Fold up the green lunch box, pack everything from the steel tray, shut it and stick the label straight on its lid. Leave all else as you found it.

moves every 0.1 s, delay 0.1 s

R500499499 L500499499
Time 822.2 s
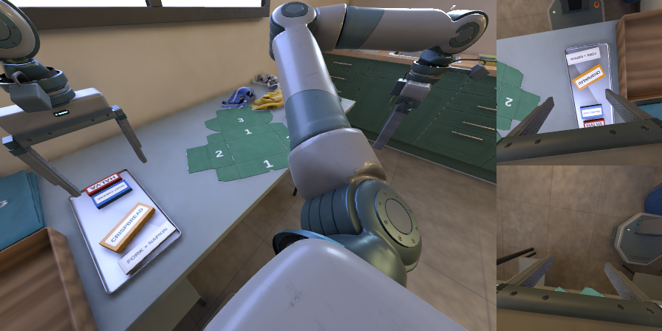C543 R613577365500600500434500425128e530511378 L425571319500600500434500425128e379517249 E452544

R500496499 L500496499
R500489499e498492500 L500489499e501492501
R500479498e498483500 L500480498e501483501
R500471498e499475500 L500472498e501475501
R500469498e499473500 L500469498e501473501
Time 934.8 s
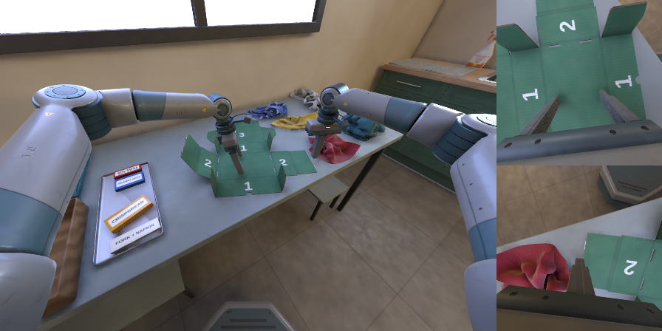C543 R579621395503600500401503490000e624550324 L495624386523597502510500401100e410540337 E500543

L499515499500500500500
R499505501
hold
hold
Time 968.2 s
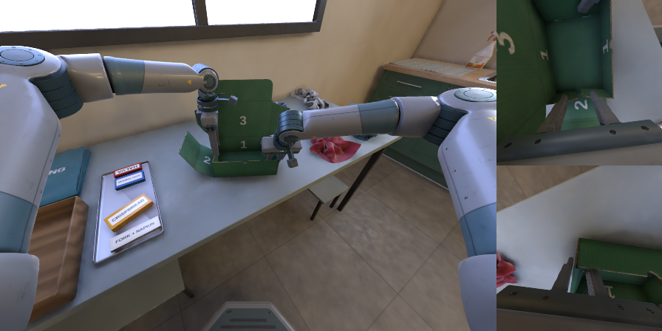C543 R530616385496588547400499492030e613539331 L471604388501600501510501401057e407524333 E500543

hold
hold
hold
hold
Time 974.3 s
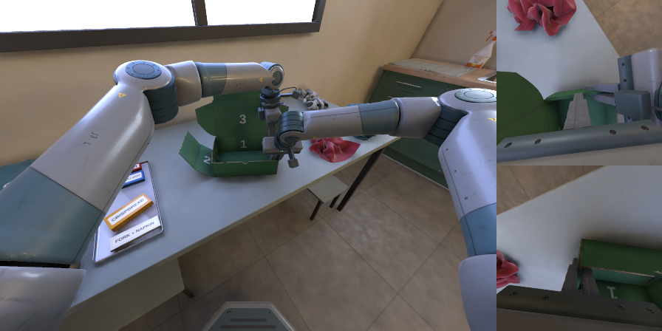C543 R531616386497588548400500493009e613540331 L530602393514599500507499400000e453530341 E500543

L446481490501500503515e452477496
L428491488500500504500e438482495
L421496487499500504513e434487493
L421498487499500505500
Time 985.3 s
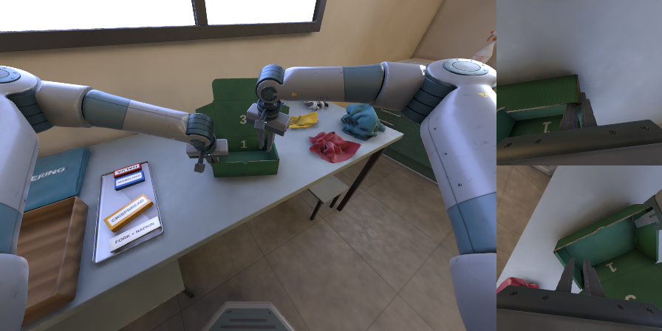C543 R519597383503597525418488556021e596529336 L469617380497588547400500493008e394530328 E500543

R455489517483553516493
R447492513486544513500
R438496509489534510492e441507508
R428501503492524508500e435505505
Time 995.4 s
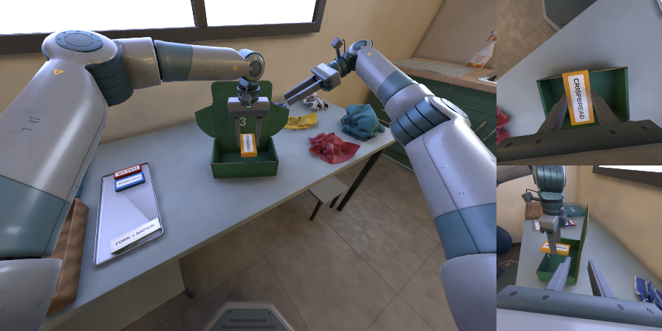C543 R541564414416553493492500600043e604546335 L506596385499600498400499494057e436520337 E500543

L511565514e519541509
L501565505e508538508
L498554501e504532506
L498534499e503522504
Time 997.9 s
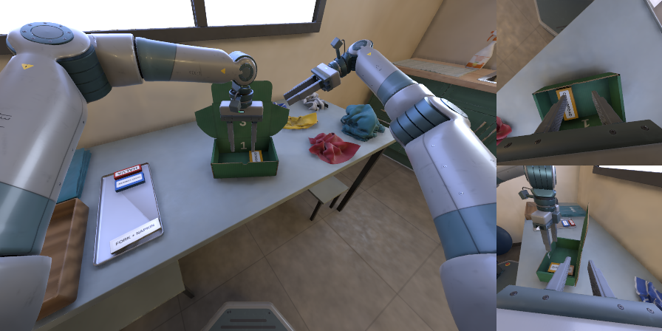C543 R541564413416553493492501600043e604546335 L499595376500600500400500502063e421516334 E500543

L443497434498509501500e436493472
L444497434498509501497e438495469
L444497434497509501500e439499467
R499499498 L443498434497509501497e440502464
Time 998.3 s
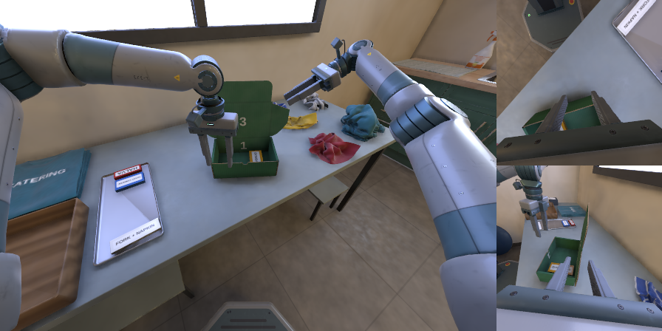C543 R541564414416553493492501600043e604546335 L478594352500600500401500513060e399512324 E500543

L443497434498510500500e441504459
L443498434498510500497e441507455
L444497434498509500500e443510451
L443500439497514501500e445516450
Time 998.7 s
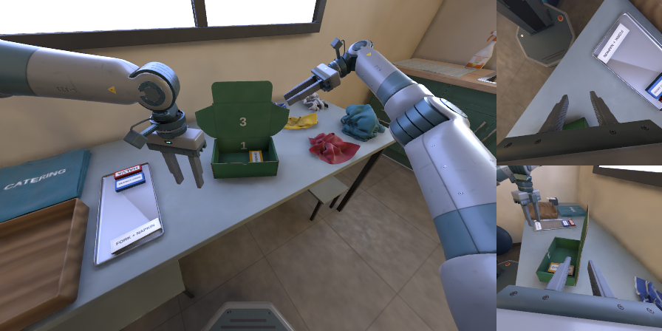C543 R541564414416553493492501600043e604546335 L459593330500600499403500524054e378513310 E500543

L440503446497522502500e447524448
L439511459496534503500e451533452
L439521473496544503500e458540456
L443536486496545503500e464545462
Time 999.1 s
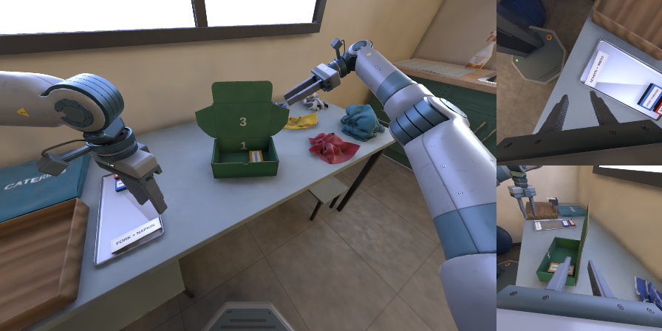C543 R541564414416553493492501600043e604546335 L439593312498600497411499546054e359520292 E500543

L446551493497537503500e469548464
L458550495498524503500e477540472
L474533496499512502500e488524483
hold
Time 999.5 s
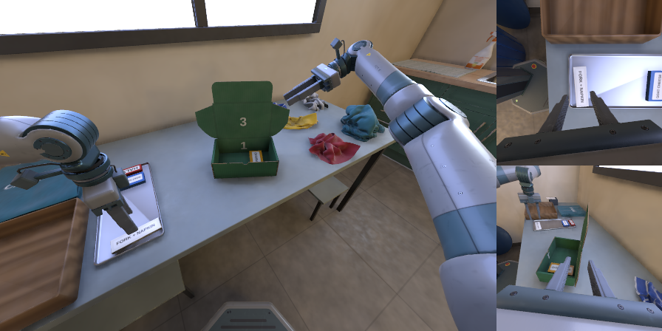C543 R541564414416553493492501600043e604546335 L421608309494600495440500580054e348535279 E500543

hold
hold
hold
L500517500
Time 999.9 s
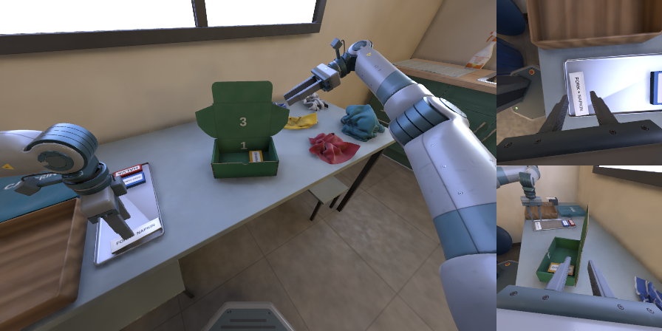C543 R541564414416553493492501600043e603546335 L418611308493600495443500582054e346537277 E500543

L499533501
L499538500
L500530500
L501516500
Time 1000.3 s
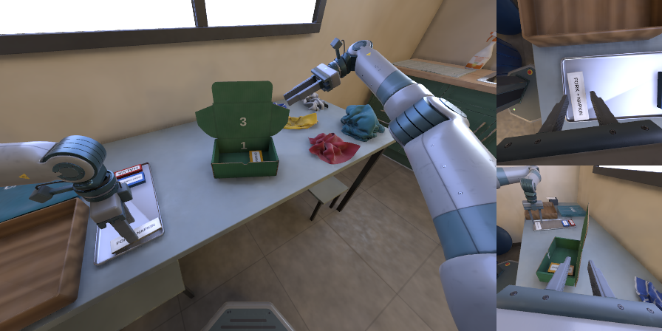C543 R541564414416553493492500600043e604546335 L418620309492600495443500582054e346541278 E500543

L501507499
hold
L500499499500500500497
hold
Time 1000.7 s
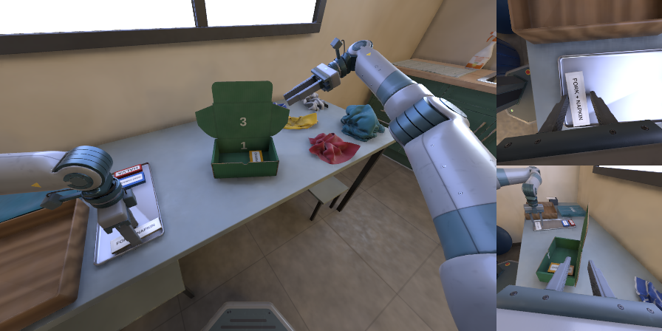C543 R541564414416553493492500600043e604546335 L418624309492600495443500582054e346543279 E500543

L501499499500500500497
L501499499
L501499499500500500497
hold
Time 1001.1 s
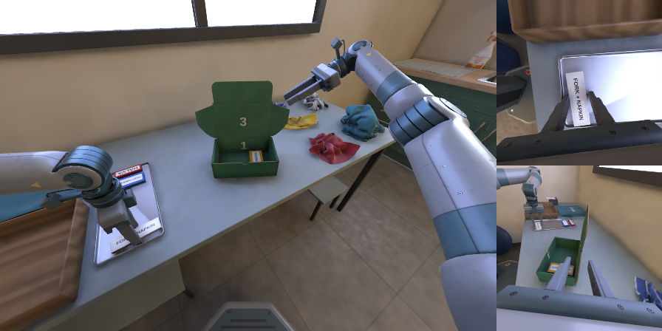C543 R541564414416553493492501600043e604546335 L418624309493600495443500582048e346543279 E500543

L500499500500500500497
hold
L500499499500500500497
hold
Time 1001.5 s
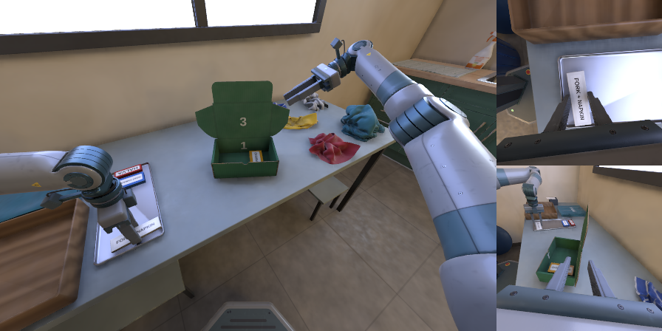C543 R541564414416553493492501600043e604546335 L418624309493600495443500582042e346543279 E500543

L501499499500500500497
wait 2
L500474499500498500500e500487497
L500448499500496500500e501477494
L502427499501494500500e503468493
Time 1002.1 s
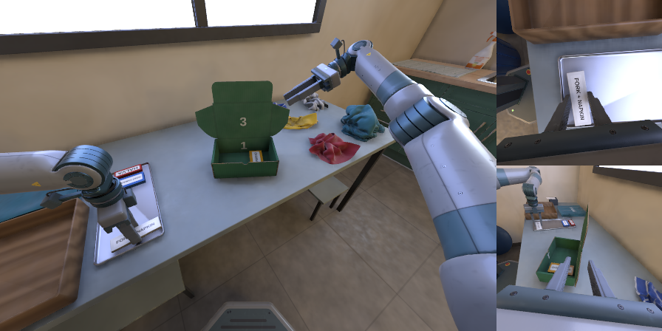C543 R541564414416553493492501600043e604546335 L418623309493600495443500582041e346542278 E500543

L508425499500491500500
L526438500500480500500
L546455503499466500500
L563474509499457500500e545455557
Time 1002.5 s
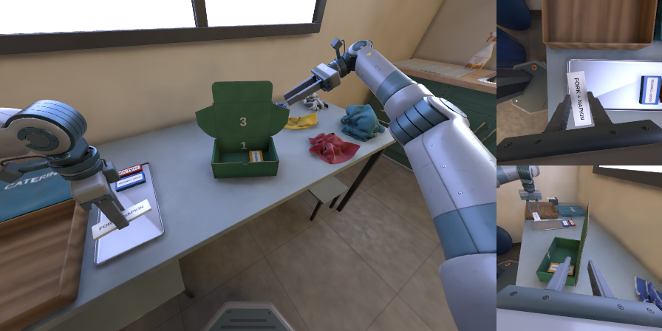C543 R541563414416553493492500600043e604546335 L419602309493600495436500577041e348532278 E500543

L569486518499455500500e552458561
L563494534500462500500e553469558
L554499549500471500500e549482553
L545502560500479499500e548491548
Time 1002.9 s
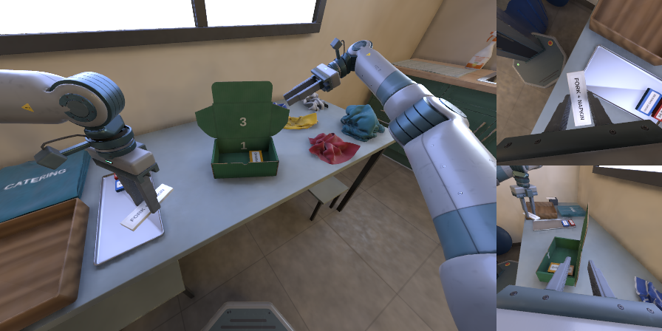C543 R541564414416553493492501600043e603546335 L441593315496600492406499535041e363517296 E500543

L542503566500482499500e546495544
L540503567501483499500e546499541
L540503568501483499500e548500539
L539503568501486500500
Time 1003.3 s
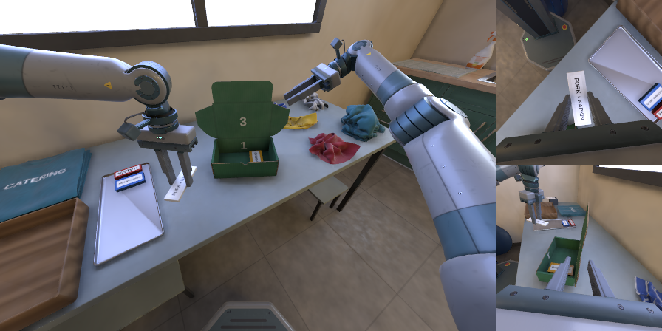C543 R541564414416553493492500600043e604546335 L456593336498599490401499511041e379514312 E500543

L539503568501490500500
L539503568502494500500
L539503568502496500500e557512533
L538503568e561513531
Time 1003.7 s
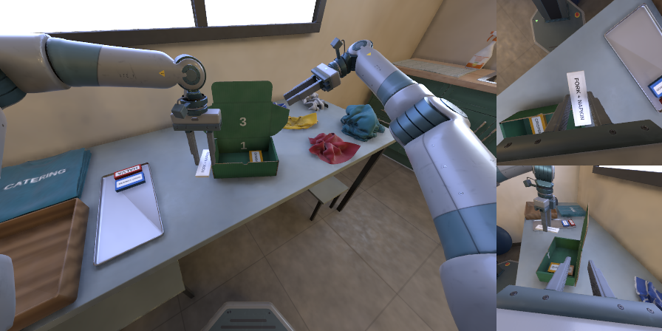C543 R541564414416553493492500600043e604546335 L470594359500599489400499497041e396516324 E500543

L537506566501498500500e563516529
L533518558501498500500
L527535547
L516555530
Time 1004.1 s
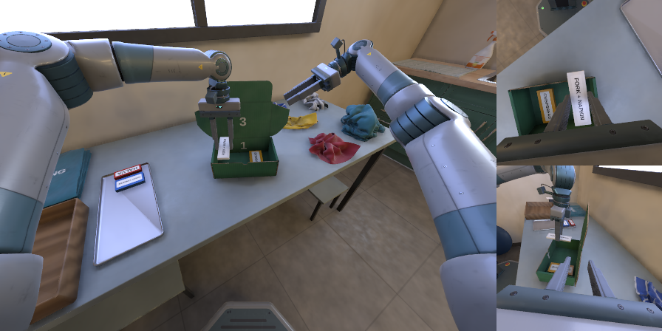C543 R541564414416553493492500600043e604546335 L482596381500599489400499494041e417520334 E500543

L506567515502500499500
L500565505
L498554500e502530506
L498533499
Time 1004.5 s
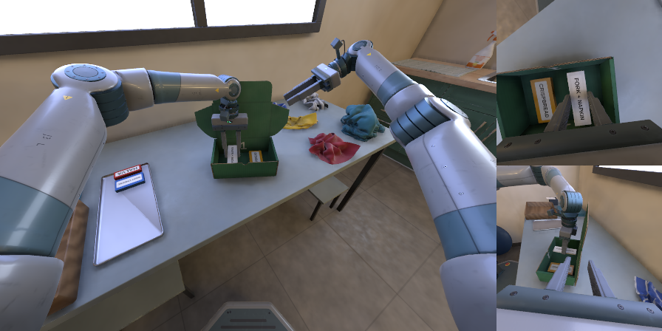C543 R541564413416553493492501600043e604546334 L487616388500599490400500493041e424533339 E500543

L499516499
hold
hold
hold
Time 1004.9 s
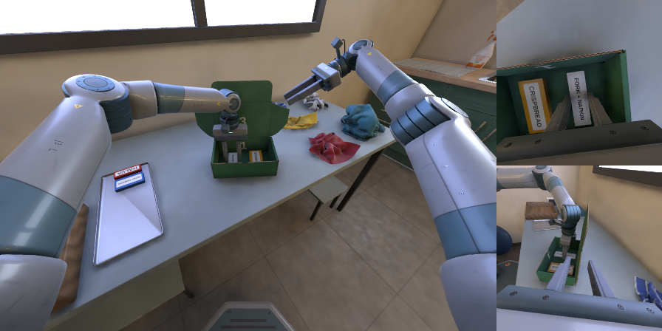C543 R541563413416553493492501600043e604546335 L487624389501600491400500494041e424537339 E500543

hold
hold
L498499499
L497499499
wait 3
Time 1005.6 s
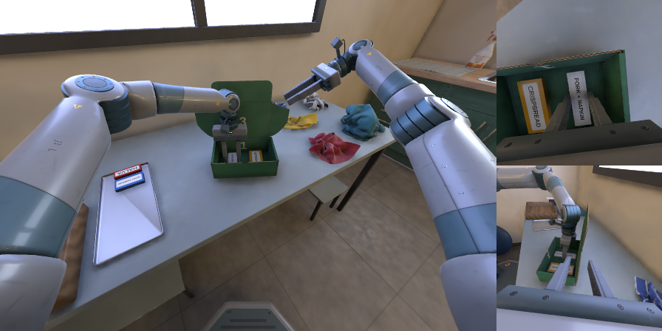C543 R541563414416553493492501600043e604546335 L486624389501600491400500494041e424537339 E500543

L499499499500500500512
hold
hold
hold
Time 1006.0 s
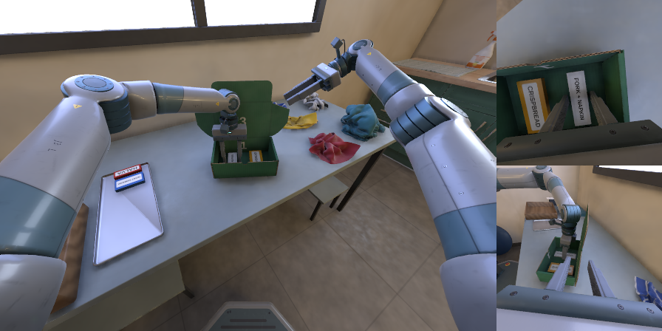C543 R541563413416553493492501600043e604546335 L486624389501600491400500494053e423537339 E500543

L500496498
L500480498
L500460499
L498440499
L494432498500500500512
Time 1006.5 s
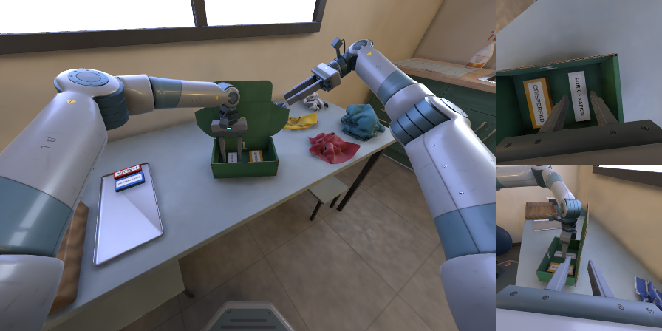C543 R541563413416553493492501600043e604546334 L486617388501600491400500494053e423534339 E500543

L478438494500498500500
L459451490501495501514e467472484
L440469486501493501500e451479479
L431482484501492500515e443487476
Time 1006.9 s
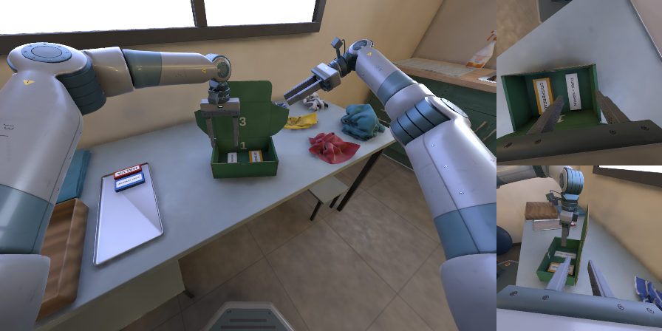C543 R541564413416553493492501600043e603546335 L478597387500600492400500490079e417523335 E500543

L427490483501492500500e440495474
L426493483501492500512e441499472
L426494483501492501500e444501470
L425496484501492501505e447503468
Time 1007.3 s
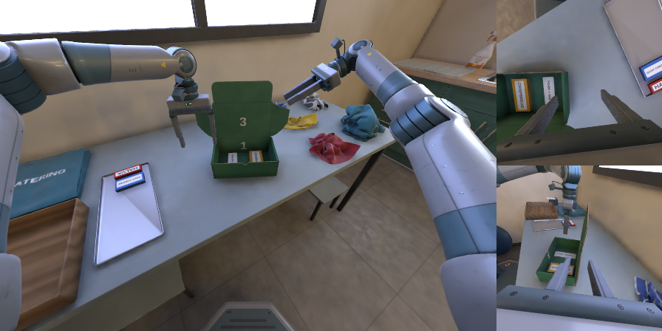C543 R541564414416553493492501600043e604546335 L454594382501600494402500481106e397519325 E500543

L425498487501490501500e451505467
L425501489501489501500e455508468
L425505491501488501500e459511469
L425506493502488501500e462512469
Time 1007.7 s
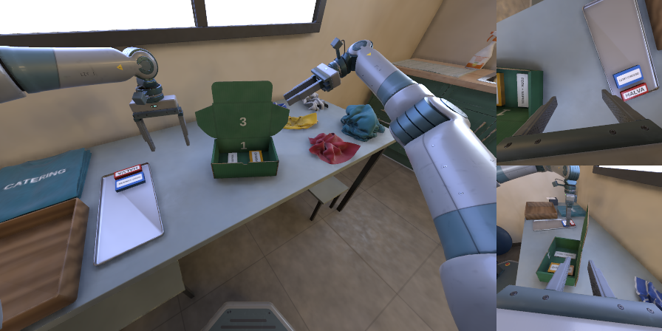C543 R541564414416553493492501600043e604546335 L428593378501600496405500470111e378520314 E500543

L425509493502488501500e465514470
L426511494502488501500e469515472
L428517494502489501500e472517474
L430524494502490502500e476519477
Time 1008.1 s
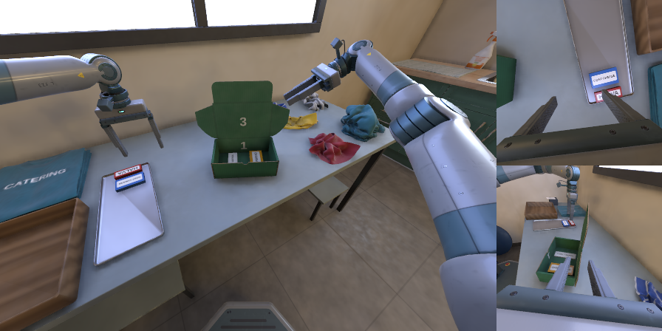C543 R541564414416553493492501600043e604546335 L406596376502600498409500458111e365524302 E500543

L433532494501492502500e479522480
L439535495501494502500e483523484
L458527496501496501500e490515491
L479514497e496508497
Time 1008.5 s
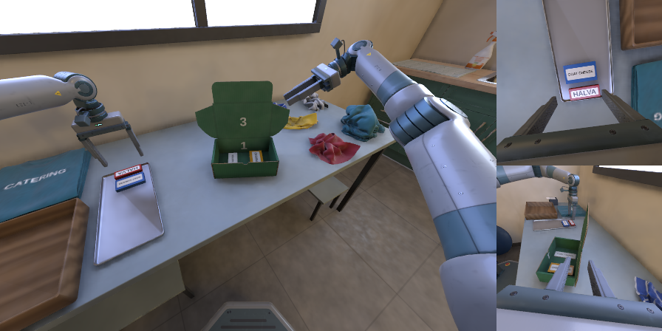C543 R541564414416553493492500600043e604546335 L381608374500600499414500448111e357531294 E500543

hold
hold
hold
hold
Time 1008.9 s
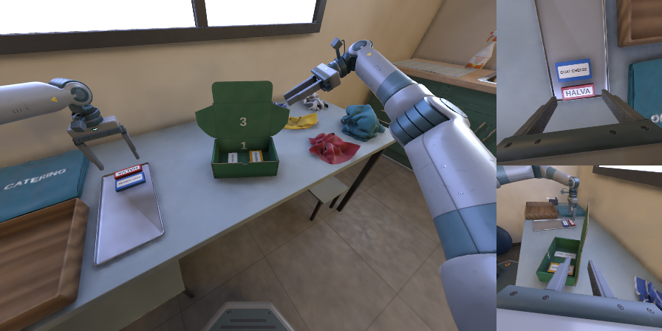C543 R541564414416553493492501600043e604546335 L378610374500600500415500447111e355533292 E500543

hold
hold
L502498499
L503498499
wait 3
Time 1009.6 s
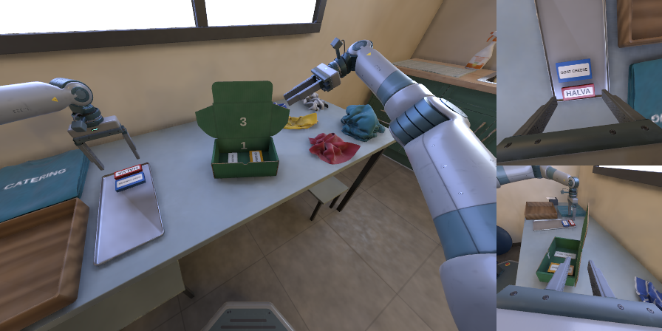C543 R541564414416553493492501600043e604546335 L378610374500600500415500447111e355533292 E500543

L502518500
L504536501
L503543501
L503534500
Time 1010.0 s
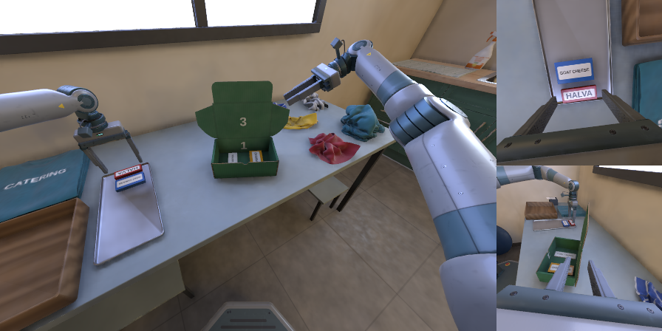C543 R541564414416553493492500600043e604546335 L378615374500600500415500447111e355535293 E500543

L501519499
hold
hold
L501499499500500500497
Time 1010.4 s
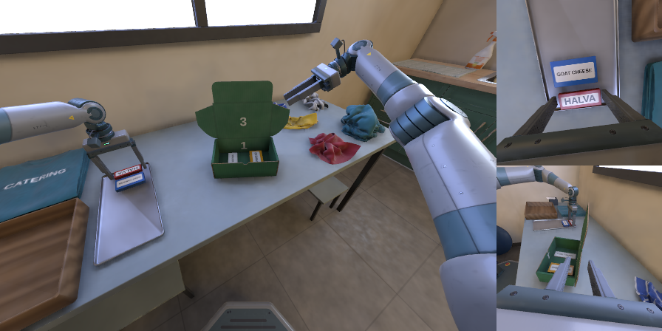C543 R541564414416553493492500600043e604546335 L379624375500600500415500447111e355539294 E500543

hold
L501498499500500500497
L501498499
L501498499500500500497
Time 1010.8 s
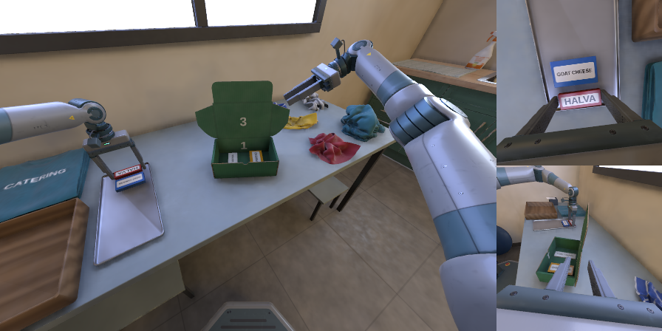C543 R541564414416553493492501600043e604546335 L379624375500600500415500447105e356539294 E500543

hold
L501499499500500500497
hold
L500499499500500500497
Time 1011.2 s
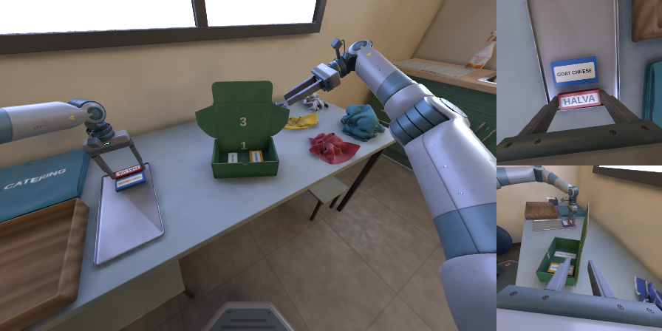C543 R541564414416553493492501600043e604546335 L379624375500600500415500447099e356539294 E500543

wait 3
L501473499500501500497
L501447499500502500500e503478498
L503425500501503500500
L509423499500503500500
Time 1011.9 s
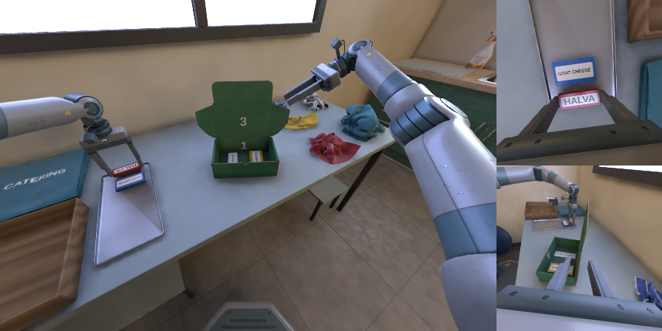C543 R541564414416553493492501600043e604546335 L379618374500600499414500448099e356536293 E500543

L529439501500505500500
L550459502500508500500
L567478504500510501500e525480526
L576488504500510501500
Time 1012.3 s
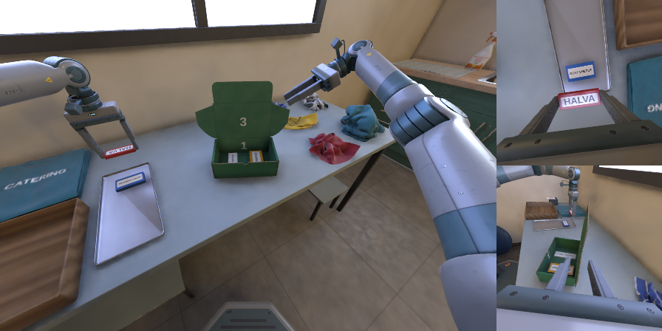C543 R541563414416553493492500600043e604546335 L384597375500600500412500452099e358528295 E500543

L579493503499510500500
L580495503500510500500
L579496504500510499500e538489536
L579496504500510499500e542489536
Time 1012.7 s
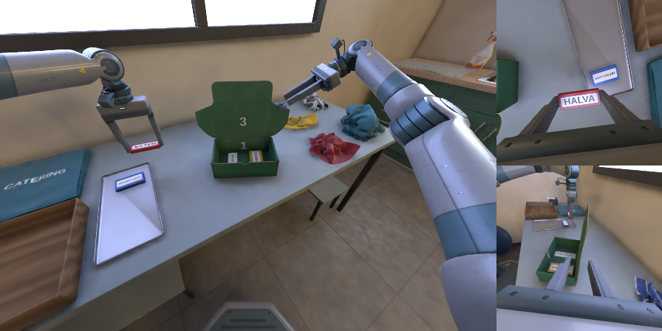C543 R541564414416553493492501600043e604546335 L412593377499600500407499464099e368522304 E500543

L578497505500511499500e546491537
L579499507500512499500e549494537
L578501509500513499500e553498538
L578503511500513500500e557500537
